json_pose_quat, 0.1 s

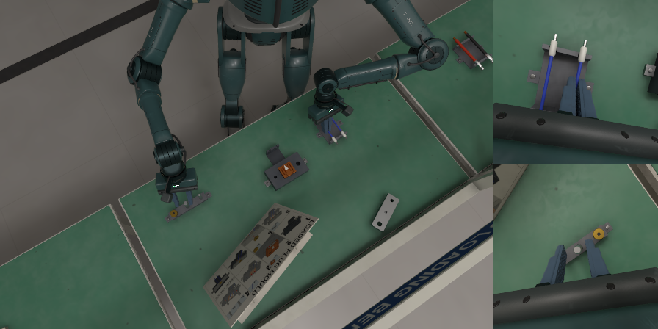R 604 -286 95, 42 5 -90, 11 -99 0, 31. L 352 192 29, 35 20 -91, 50 -87 1, 3. Base. Camera 806 -110 1117, -29 2 -96, 3 100 1
{"right": {"position": [0.604, -0.286, 0.095], "rotation": [0.013, -0.974, -0.054, -0.218], "gripper": 0.031}, "left": {"position": [0.352, 0.192, 0.029], "rotation": [0.050, -0.945, -0.254, -0.201], "gripper": 0.003}, "base": [0.000, 0.000, 0.000]}

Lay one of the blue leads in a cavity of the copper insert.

{"left": {"position": [0.363, 0.173, 0.049], "gripper": 0.000}}
